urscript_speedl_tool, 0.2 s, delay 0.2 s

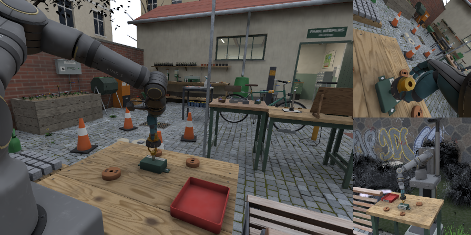R -85 222 604, -1 100 0, -11 0 99, 47, tips 12 9 104, 18 69 105, 3 69 105. Base. Camera 361, 0 25 97, 100 -2 0

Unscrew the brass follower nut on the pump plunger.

speedl(in_tool([-0.001, 0.001, 0.000, 0.02, 0.00, 1.76]), a=5)
rq_move(105)
set_thumb([0.000, 0.000, 0.000])
set_index([0.000, 0.000, 0.000])
set_middle([0.000, 0.000, 0.000])
set_base([0.000, 0.000, 0.00])
